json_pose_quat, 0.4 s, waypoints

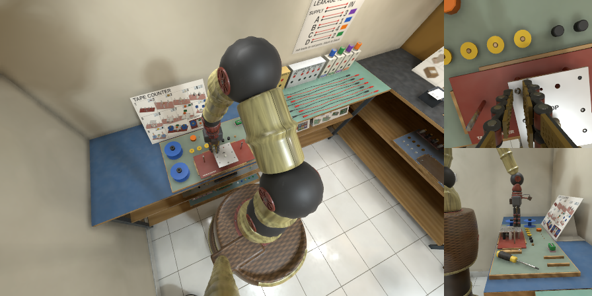R 457 -15 899, 0 0 -100, -27 -96 0, 14. Camera 34 160 1728, 43 -23 -87, -47 -88 0
{"arm": {"position": [0.457, -0.015, 0.899], "rotation": [0.002, 0.991, -0.134, 0.000], "gripper": 0.014}}

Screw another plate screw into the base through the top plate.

{"arm": {"rotation": [0.002, 0.991, -0.133, -0.001], "gripper": 0.007}}
